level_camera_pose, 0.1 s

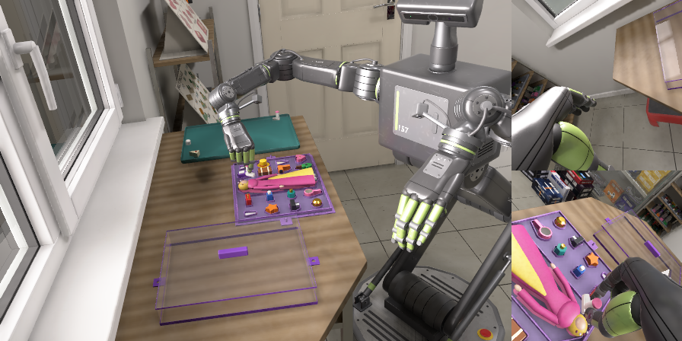R -95 670 1213, 0 100 1, 38 0 -93, 2, tips 15 36 124, 16 60 125, 7 45 63, -10 43 56, -22 42 51. L 242 520 670, 0 100 0, 82 0 57, 96, tips 15 12 123, 21 -106 124, 4 -106 125, -13 -107 122, -28 -104 102. Base. Camera 762, -5 49 87, 99 11 0
R476668553500600501538500407002t500500500i500500500m500500500r500500500l500500500 L560630418500600500582500557096t500500500i500500500m500500500r500500500l500500500 B500500500

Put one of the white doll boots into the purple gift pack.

R476668542500600500561500420000t501509497i502490496l501499500
